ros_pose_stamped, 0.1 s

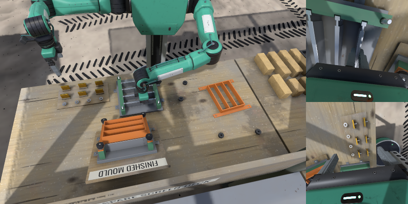R 539 -497 277, 0 0 -100, -98 -18 0, 110. L 605 -96 45, 0 1 -100, 98 19 0, 10. Base. Camera 1189 -58 953, -54 2 -84, 1 100 1
right_pose: {position: {x: 0.5388, y: -0.4966, z: 0.2770}, orientation: {x: 0.769, y: -0.639, z: -0.001, w: 0.001}}
right_gripper: {position: 0.1100}
left_pose: {position: {x: 0.6055, y: -0.0957, z: 0.0451}, orientation: {x: -0.638, y: -0.770, z: -0.002, w: 0.001}}
left_gripper: {position: 0.0098}
base: {forward: 0.0000, left: 0.0000, turn_left: 0.000}

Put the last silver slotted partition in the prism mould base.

right_pose: {position: {x: 0.5384, y: -0.4964, z: 0.2775}, orientation: {x: 0.769, y: -0.639, z: 0.000, w: 0.001}}
left_pose: {position: {x: 0.6050, y: -0.0954, z: 0.0466}, orientation: {x: -0.638, y: -0.770, z: -0.002, w: 0.001}}
left_gripper: {position: 0.0000}
base: {forward: -0.0001, left: 0.0000, turn_left: 0.000}
